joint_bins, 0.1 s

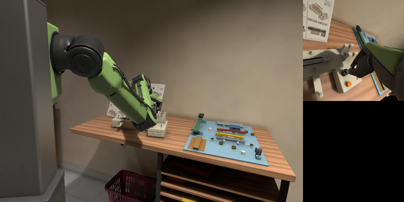R joints 26 35 95 -103 56, 531 -460 943, 0 -2 -100, 40 -92 2, 0, tips 15 37 125, 16 56 126, 7 45 63, -10 43 56. Torso joints 707. Base. Camera -517 -275 1235, 97 -15 -20, -15 -99 4

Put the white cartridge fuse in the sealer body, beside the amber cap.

127 128 128 128 128 0 128 128 128 128 128 128 128 128 128 128 128 128 128 128 128 128
